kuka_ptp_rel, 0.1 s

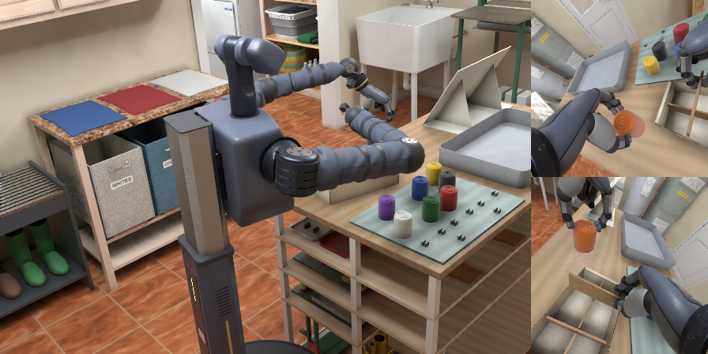R joints 81 6 -88 88 42 -78 94, 576 114 123, 6 22 -97, 100 -7 4, 0, tips 15 40 124, 24 54 125, 6 54 125, -10 43 56, -22 42 51. L joints 84 41 -75 65 94 -64 -22, 689 248 176, 0 0 -100, -74 67 0, 46, tips 15 -16 124, 24 -78 125, 6 -77 125, -10 -43 56, -22 -42 51. Torso joints 673. Base. Camera -542 -1297 973, 39 80 -45, 87 -48 -9

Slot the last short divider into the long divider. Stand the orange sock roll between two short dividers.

R: PTP_REL {A1 -0.42, A2 -0.01, A3 -0.22, A4 -0.17, A5 -0.43, A6 0.32, A7 0.10}
L: GRIP(31.5)
